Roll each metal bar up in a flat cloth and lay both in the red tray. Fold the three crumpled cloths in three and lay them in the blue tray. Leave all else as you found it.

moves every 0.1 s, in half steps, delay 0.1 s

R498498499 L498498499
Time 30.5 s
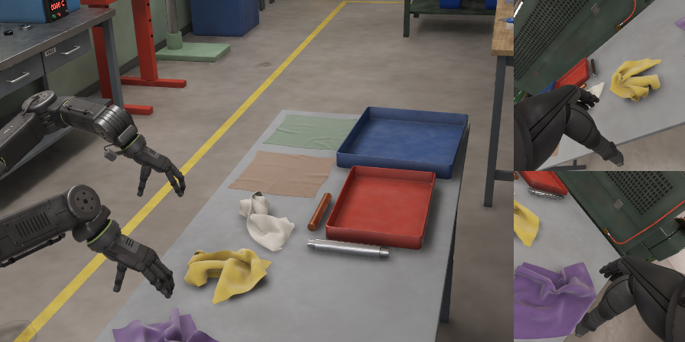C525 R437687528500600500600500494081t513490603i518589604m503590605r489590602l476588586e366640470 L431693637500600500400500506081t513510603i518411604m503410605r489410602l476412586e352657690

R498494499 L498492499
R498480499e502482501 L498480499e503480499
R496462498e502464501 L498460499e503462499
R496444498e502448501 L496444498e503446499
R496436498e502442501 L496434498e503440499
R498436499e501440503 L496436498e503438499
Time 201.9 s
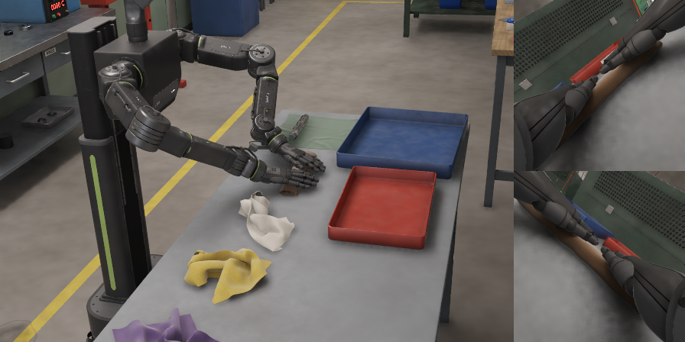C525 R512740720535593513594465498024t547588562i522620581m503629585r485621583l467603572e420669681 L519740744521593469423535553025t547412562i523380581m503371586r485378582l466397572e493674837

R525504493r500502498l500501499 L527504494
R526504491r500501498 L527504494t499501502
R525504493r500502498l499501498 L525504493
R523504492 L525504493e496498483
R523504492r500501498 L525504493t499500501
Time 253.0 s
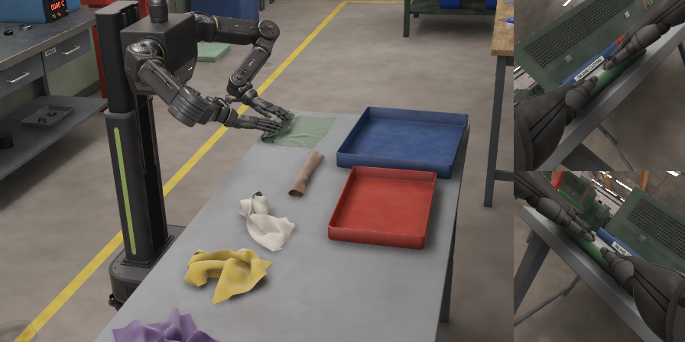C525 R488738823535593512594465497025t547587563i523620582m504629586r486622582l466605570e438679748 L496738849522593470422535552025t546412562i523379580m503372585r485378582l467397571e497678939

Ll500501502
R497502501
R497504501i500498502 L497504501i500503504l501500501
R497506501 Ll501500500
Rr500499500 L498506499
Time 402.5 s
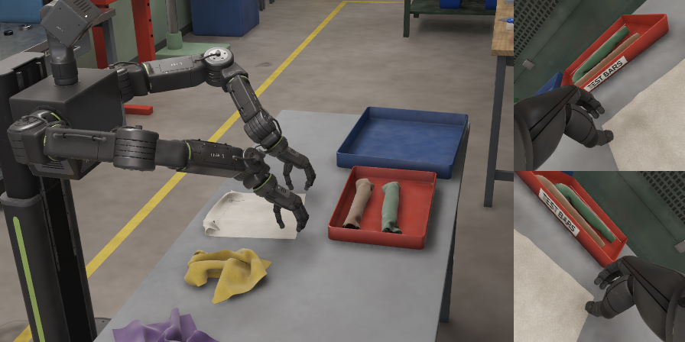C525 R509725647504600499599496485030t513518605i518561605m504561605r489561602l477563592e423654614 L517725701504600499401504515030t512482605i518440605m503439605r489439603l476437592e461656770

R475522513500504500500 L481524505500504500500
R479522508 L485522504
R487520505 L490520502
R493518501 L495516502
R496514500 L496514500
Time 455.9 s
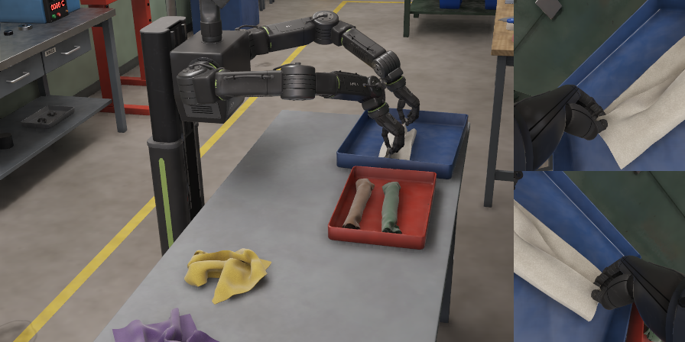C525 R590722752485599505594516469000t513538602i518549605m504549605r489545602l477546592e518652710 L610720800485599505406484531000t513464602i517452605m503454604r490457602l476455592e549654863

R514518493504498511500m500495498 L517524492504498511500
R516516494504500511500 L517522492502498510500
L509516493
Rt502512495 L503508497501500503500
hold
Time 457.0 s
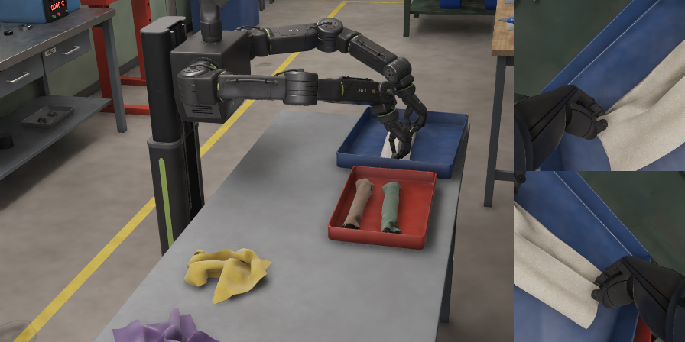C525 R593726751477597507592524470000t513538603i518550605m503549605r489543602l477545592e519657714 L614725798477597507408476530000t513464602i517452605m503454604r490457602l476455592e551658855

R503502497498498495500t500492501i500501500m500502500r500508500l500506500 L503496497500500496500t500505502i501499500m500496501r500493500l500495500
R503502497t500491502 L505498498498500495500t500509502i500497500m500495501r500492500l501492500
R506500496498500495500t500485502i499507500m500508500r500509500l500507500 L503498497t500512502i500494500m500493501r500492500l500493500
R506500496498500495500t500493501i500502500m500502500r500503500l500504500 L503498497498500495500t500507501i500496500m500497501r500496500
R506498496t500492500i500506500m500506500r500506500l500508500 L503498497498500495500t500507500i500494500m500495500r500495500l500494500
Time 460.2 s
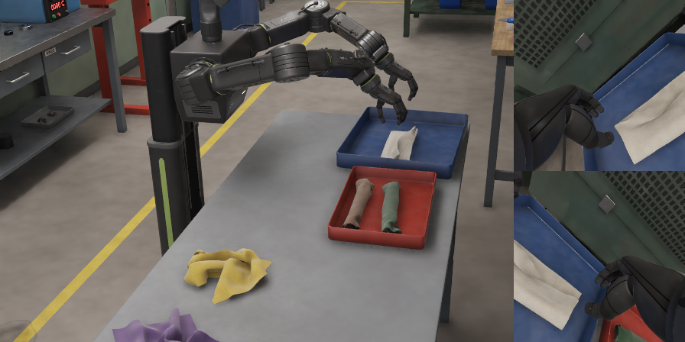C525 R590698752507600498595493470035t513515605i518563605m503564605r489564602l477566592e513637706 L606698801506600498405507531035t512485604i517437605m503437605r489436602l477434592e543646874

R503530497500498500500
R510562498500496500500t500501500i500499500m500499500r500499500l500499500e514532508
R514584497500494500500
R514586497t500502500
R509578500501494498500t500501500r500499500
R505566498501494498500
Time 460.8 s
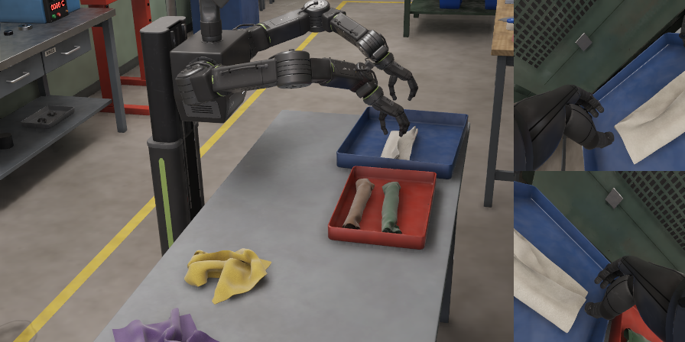C525 R592710752506600498596493472034t513516605i518563605m503563605r489563602l477565592e515643708 L607698801506600498405507531035t512485604i517437605m503437605r489436602l477434592e543646874

R501556498
R499548497
R498542499e504540500
R498536499e502540496
R496528498
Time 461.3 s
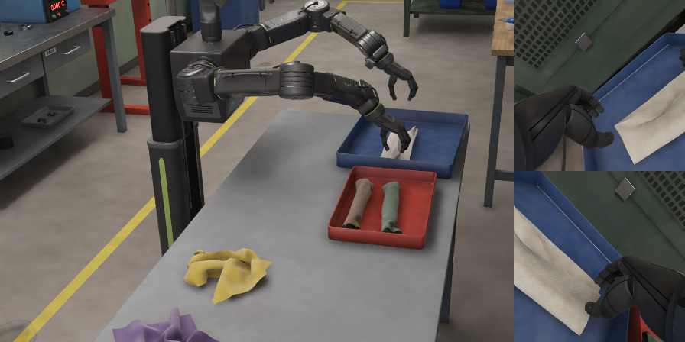C525 R593722752507600498596493474033t513517605i518562605m503563605r489563602l477565592e517651708 L606698801506600498405507531035t512485604i517437605m503437605r489436602l477434592e543646874

R496518498
R496510498
hold
hold
Rt500502500i500497500m500497500r500498500l500497500
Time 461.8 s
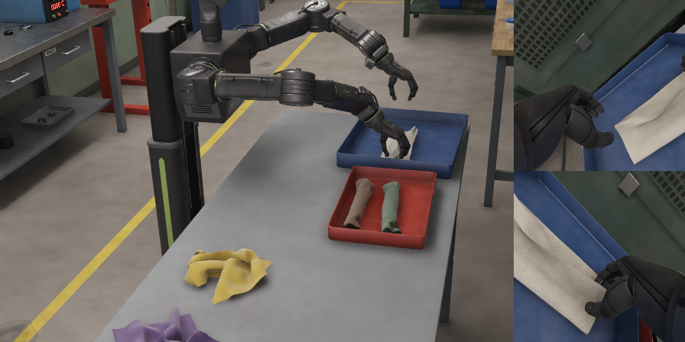C525 R593726752507600498596493475033t513517605i518562605m503563605r489563602l477565592e517655708 L606698801506600498405507531035t512485604i517437605m503437605r489436602l477434592e543646874

R498498499t500504500i500498500m500499500
Rt500502500i500498500m500498500r500498500l500498500
Rt500504500i500498500
Rt500502500i500497500m500497500r500497500l500497500
Rt500503500m500499500
Rt500508498i500496499m500497499r500495500l500495500
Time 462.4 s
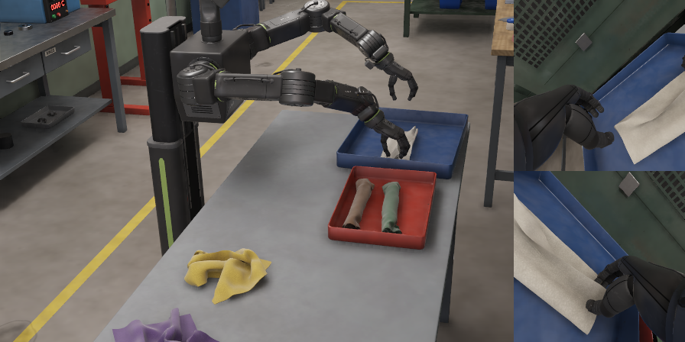C525 R593726752507600498596493475026t513521605i518559605m503560605r489560602l477562592e517655708 L606698801506600498405507531035t512485604i517437605m503437605r489436602l477434592e543646874

Rt500502500i500497500m500496500r500497500
Rt500503499i500498500m500499500
Rt500498501m500499501
Rt500501500i500499500r500496500l500497500
Rt500505499i500497499m500498499r500495500l500496500
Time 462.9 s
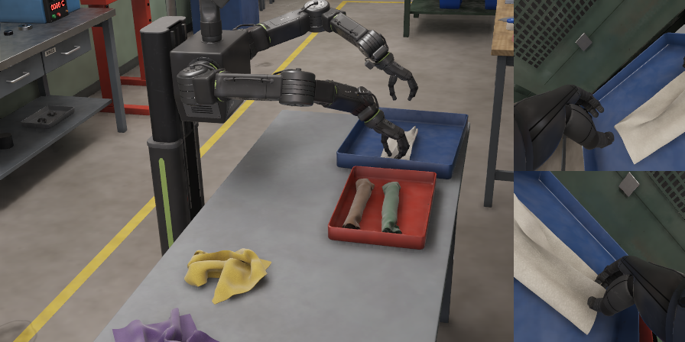C525 R593726752507600498596493475019t513525604i518555605m503557605r489556602l477557592e517655708 L606698801506600498405507531035t512485604i517437605m503437605r489436602l477434592e543646874

Rt500501500i500498500m500496500r500498500l500498500
Rt500503499m500498499r500497500l500497500
Rt500498501m500499501r500501500l500501500
Rt500501500m500499500r500497500l500497500
Rt500505499i500497499m500498500
Rt500500501i500499500r500499500l501499500
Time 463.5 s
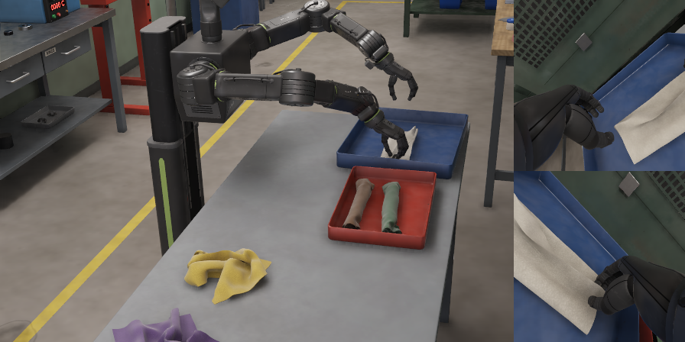C525 R593726752507600498596493475014t513527604i518553605m503554605r489551602l476553592e517655708 L606698801506600498405507531035t512485604i517437605m503437605r489436602l477434592e543646874

Rt500503499i500498499r500498500l501498500
Rt500498501i500500501m500498500r500501500l500501500
Rt500502500i500499500m500499500r500497500l500497500
Rt500505499i500498500m500498500r500498500l500498500
Rt500502500i500497500m500497500r500499500l500499500
Rt500502500i500498500m500499500r500498500l500498500
Rt500498501m500498500r500501500l500501500
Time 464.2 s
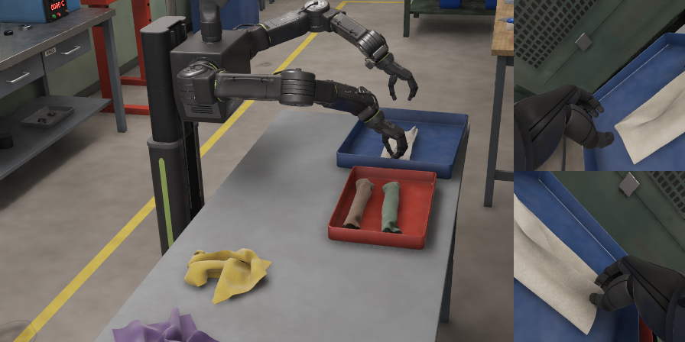C525 R593726752507600498596493475005t513532604i518550605m503550605r489548602l477549592e517655708 L606698801506600498405507531035t512485604i517437605m503437605r489436602l477434592e543646874

Rt500501500r500497500l500497500
Rt501506498i500497499m500498499r500497500l500497500
Rt500504500i500496500m500496500r500494500l500494500
Rm500496500r500494500l500494500
Ri500496501m500496501r500494500l500494500
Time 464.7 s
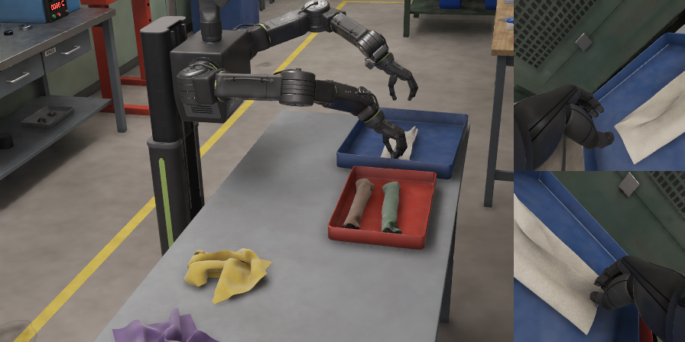C525 R593726752507600498596493475001t513534604i518547605m503547605r489543603l476545592e517655708 L606698801506600498405507531035t512485604i517437605m503437605r489436602l477434592e543646874

Rt500504500i500495500m500495500
Rt500505500i500493499m500494500
Rt500507499i500492497m500493499
Rt500507498i500494498m501497498
Rt500513495i499491497m501496497
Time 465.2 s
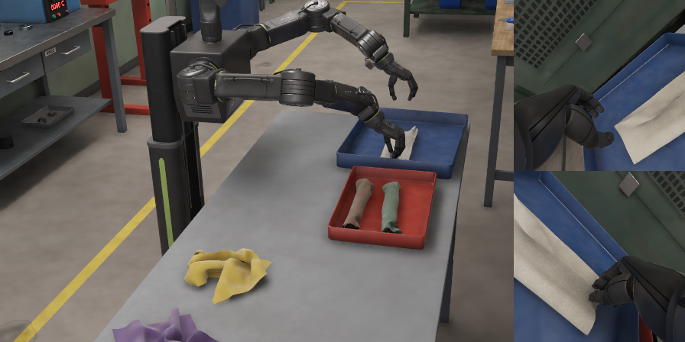C525 R593726752507600498596493475000t513532606i518544606m503542607r489539603l476540592e517655708 L606698801506600498405507531035t512485604i517437605m503437605r489436602l477434592e543646874

Rt501518493i498489496m501495497
Rt501519493
Ri498489496
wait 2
R494492499498500495500m501494497
R491484500496500489500
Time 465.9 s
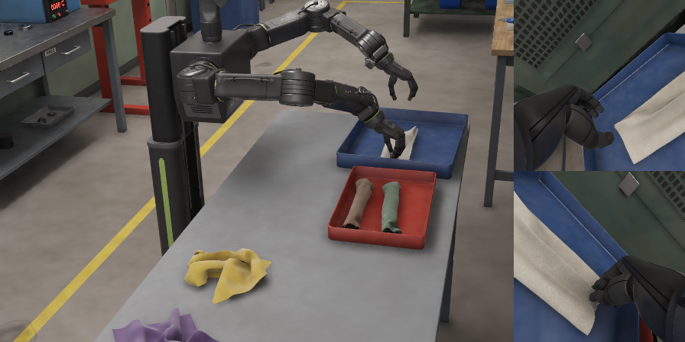C525 R593726752507600498596493475000t513533606i517544606m503543606r489538603l476540592e517655708 L606698801506600498405507531035t512485604i517437605m503437605r489436602l477434592e543646874

R491478500496500485500
R491476500496500483500
R492478499497500481500
R492482499495500481500
R494486499495500482500
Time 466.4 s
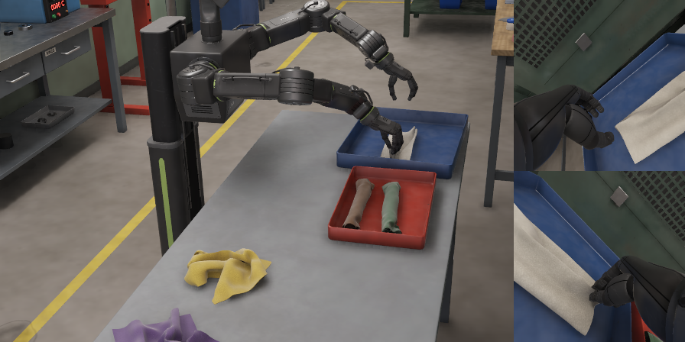C525 R592722752518598495595482475000t513533606i517544606m503543606r489538603l476540592e516653706 L606698801506600498405507531035t512485604i517437605m503437605r489436602l477434592e543646874

R496490500495500482500
R496494500495500482500
R496498498495500481500
R499500497495500481500e500506500
R502500496496500479500
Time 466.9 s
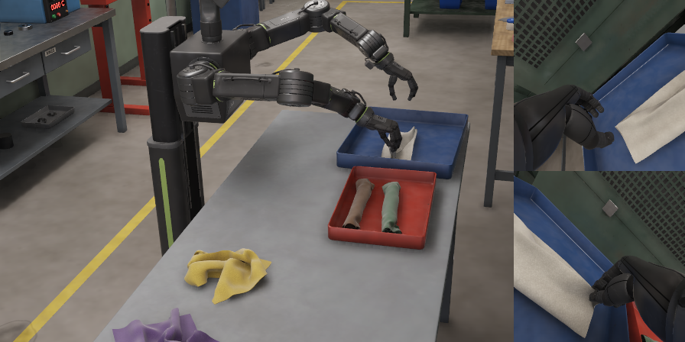C525 R592720752530595492592469476000t513533606i517544606m503543606r489538603l476540592e516654705 L606698801506600498405507531035t512485604i517437605m503437605r489436602l477434592e543646874

R504500495494500478500
R506500496494500480500
R509502495494500480500
R511502494495500481500
R514502493496500479500
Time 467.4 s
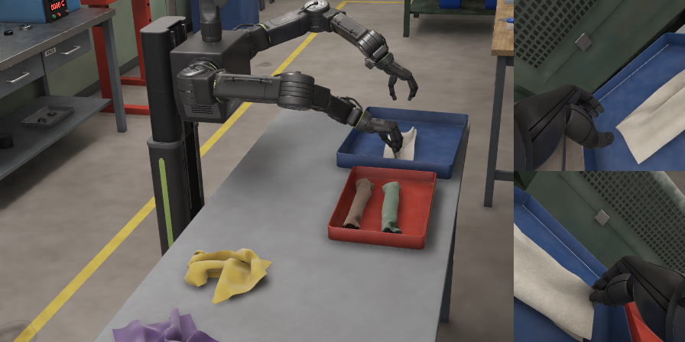C525 R594720751544589488586455477000t513533606i517544606m503543606r489538603l476540592e516656705 L606698801506600498405507531035t512485604i517437605m503437605r489436602l477434592e543646874

R514502493495500481500
R509502495496500485500
hold
hold
hold
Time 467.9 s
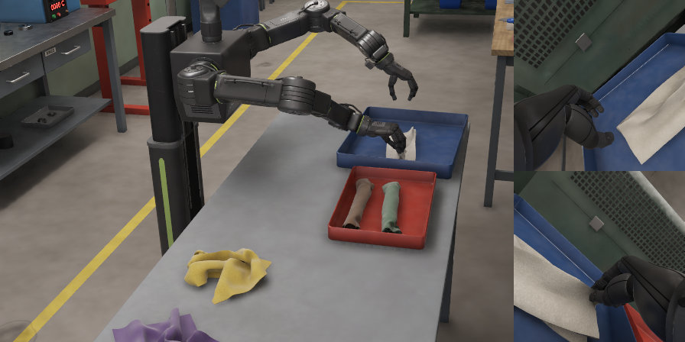C525 R597721750553584486581446479000t513533606i517544606m503543606r489538603l476540592e516660706 L606698801506600498405507531035t512485604i517437605m503437605r489436602l477434592e543646874

hold
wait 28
R497506501501500498500
R497512501500500496500
R495516502e498530499
R495516502498500495500e498534499
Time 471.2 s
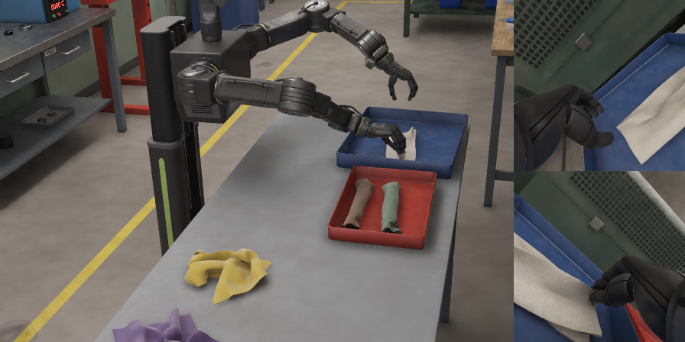C525 R597722750554583486580444479000t513533606i517544606m503543606r489538603l476540592e517661706 L606698801506600498405507531035t512485604i517437605m503437605r489436602l477434592e543646874

R492512503
R489510504
R487508505
R485506504501502498500
R484506506
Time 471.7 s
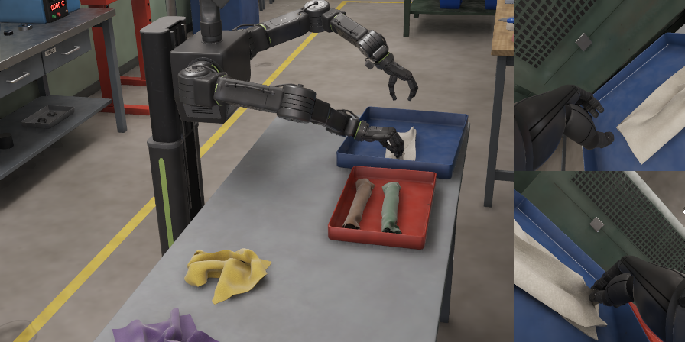C525 R595725751555582485579443479000t513533606i517544606m503543606r489538603l476540592e516665706 L606698801506600498405507531035t512485604i517437605m503437605r489436602l477434592e543646874

R484504506
R487504505500502500500
R490502502
Rt501513495i500493497m500497497r500502500l500502500
Rt500504497i500500499m500502498r500507500l500506500
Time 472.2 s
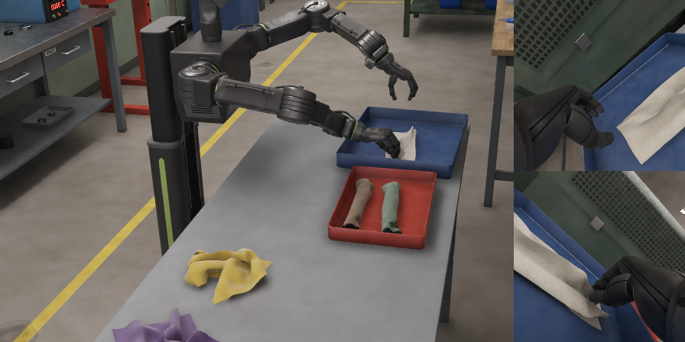C525 R593726752555582484579443478000t513533606i517544606m503543606r489538603l476540592e516667706 L606698801506600498405507531035t512485604i517437605m503437605r489436602l477434592e543646874

Rt500498499i500504500m500505499r500509500l500509500
Rt500498499i500508501m500505500r500508500l500507500
Ri500509500m500505500l500505500
Rm500502500l500503500
Ri500503499
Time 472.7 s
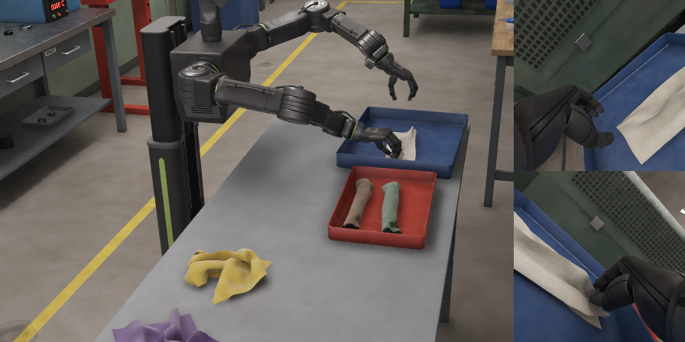C525 R593726752555582484579443478006t512530604i517549607m503549605r489548602l476549592e516667707 L606698801506600498405507531035t512485604i517437605m503437605r489436602l477434592e543646874

Rt500498500i500501499m500501500r500502500l500503500
R501498498m500502500r500503500
R501496498t500497500i500501499m500503500r500504500l500503500
R503494497t500496500i500503500m500504500r500504500l500504500
R506494496t500497500i500502500m500502500
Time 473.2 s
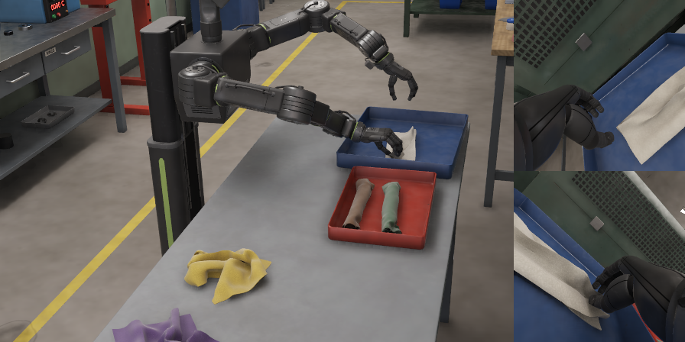C525 R593726752555582484579443478010t512528604i518551605m503551605r489551602l476553592e516667707 L606698801506600498405507531035t512485604i517437605m503437605r489436602l477434592e543646874

R506494496t500496500i500504500m500504500r500504500l501504500
R506492496m500502500
R505492498t500495500i500505500m500505500r500505500l500505500
R503490497t500497500i500502500m500502500r500502500l500502500
R503490497t500495500i500505500m500505500r500505500l500505500
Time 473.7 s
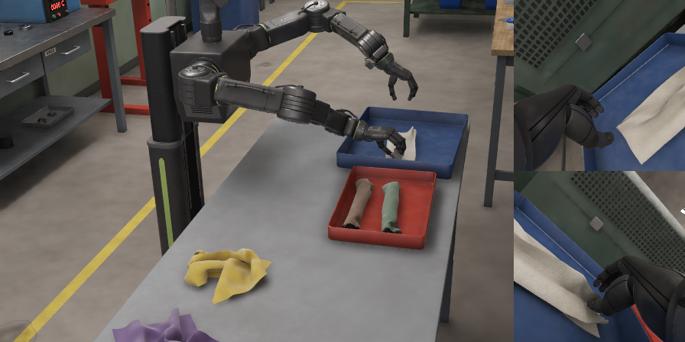C525 R595725752555582484579443478021t512522604i518556605m503556605r489557602l477559592e516666707 L606698801506600498405507531035t512485604i517437605m503437605r489436602l477434592e543646874

R502488496t501498500i500502500m500502500r500502500l500502500
R501482498503502508500t501496500i500504500m500504500r500504500l500504500
R498474499505502518500r500502500e501470498
R496462500509502526500e501456494
R494450499510502528500t500498500i500502500m500502500r500501500l500502500
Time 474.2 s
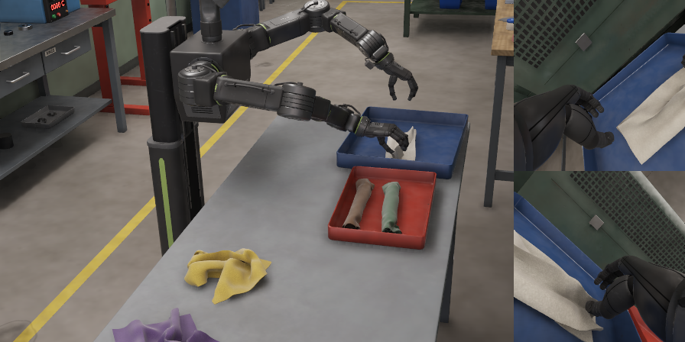C525 R595721751550585485582447476030t513518604i518561605m503561605r489561602l477563592e516664706 L606698801506600498405507531035t512485604i517437605m503437605r489436602l477434592e543646874

R491438500509504530500i500501500l500501500
R490428502509504530500i500501500r500501500l500501500
R487420505509502530500
R485422504510502528500e493444497
R488442503506500520500e494456499
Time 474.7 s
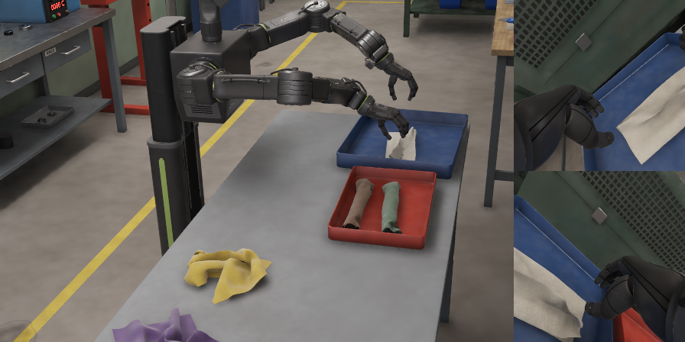C525 R593709752531594490590467472033t513517604i518562605m503562605r489563602l477564592e515653704 L606698801506600498405507531035t512485604i517437605m503437605r489436602l477434592e543646874

R491466500
hold
hold
hold
hold
hold
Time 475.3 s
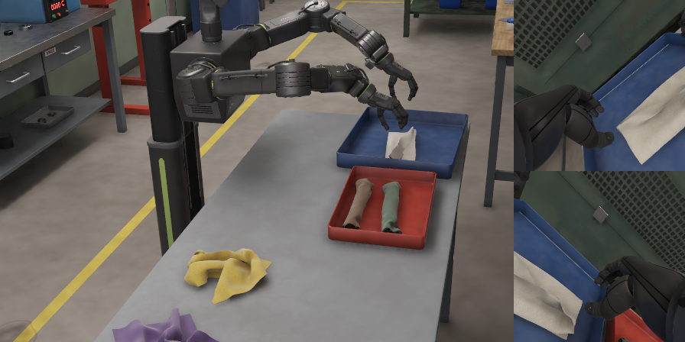C525 R592703752525597492592474471033t513517604i518562605m503562605r489563602l477564592e514647704 L606698801506600498405507531035t512485604i517437605m503437605r489436602l477434592e543646874

R498500499
R499500497500502500500
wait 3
R496502505502512501500t500501500r500499500l500499500e510494522
R493506510502526501500t500502500i500498500m500498500r500498500l500498500e517484542
R493508517503536503500t500504500m500499500e522480560
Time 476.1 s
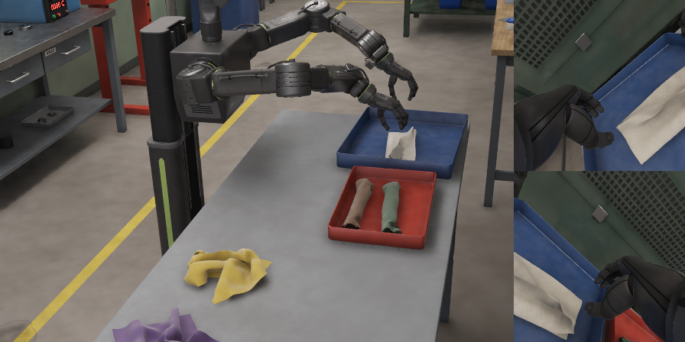C525 R592703752524597492592474469033t513517604i518562605m503562605r489563602l477564592e515647705 L606698801506600498405507531035t512485604i517437605m503437605r489436602l477434592e543646874

R493510517503540503500t500502500m500498500r500498500e523478569
R493510517503542503500t500502500l500499500e521480572
R492514514501542503500t500506499i500497500m500498500r500498500l500498500e518484573
R493516512501542503500t499500500i500501500m501500500e517490573
R493518510501542503500t500504499i500498500m500499500r500498500l500497500e515496572
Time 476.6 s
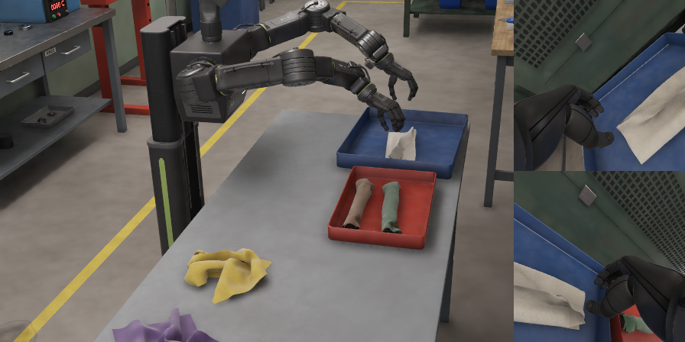C525 R591706756519597488580477445027t513520604i518560605m503560605r489560602l477562592e519643717 L606698801506600498405507531035t512485604i517437605m503437605r489436602l477434592e543646874

R494518508503542503500t500499500m500498500e514498574
R494520508503542503500t500501500m500499500r500498500l500497500e510496578
R495522507503542503500t500505499i500497499m500499499e507496584
R495524507501542503500t500502500i500496500m500496500r500497500l500498500e505504585
R498520506502538501500i500499500m500499500e503508578
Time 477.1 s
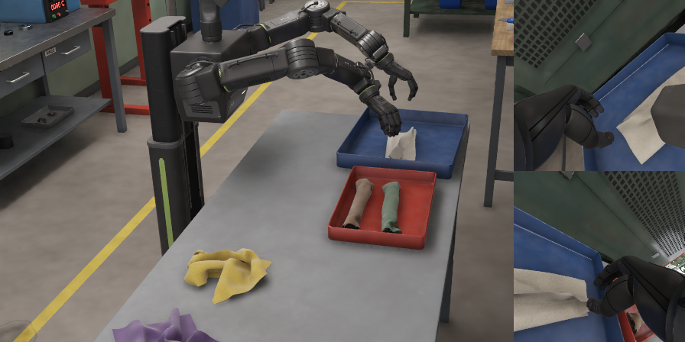C525 R590711757512598485561480423022t513523604i518558605m503559605r489557602l477558592e521641732 L606698801506600498405507531035t512485604i517437605m503437605r489436602l477434592e543646874

R498514504502528501500t500498501e501510557
Ri500501500m500501500
Rt501504499i500497500m500499500
Rt501500500i500501500m500501500
Rt500505499i500498500m500499500
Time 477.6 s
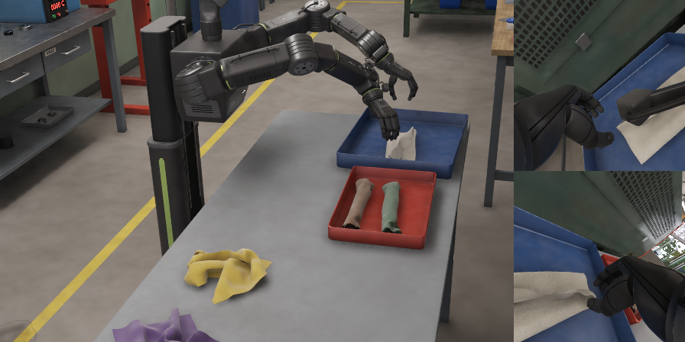C525 R590714758509598484546482413020t513524604i518556605m503557605r489555602l476557592e521642743 L606698801506600498405507531035t512485604i517437605m503437605r489436602l477434592e543645874

Rt499498501m500499501
Rt500501500m500499500
R496500498t500506498i500496499m500498499 L499496508500502500500
R496502498t500499500i500500501m500498500 L501490527500506500500
R496506498500498500500t500497501 L506486542501508498500
R496508498i500502501 L507484553501510498500
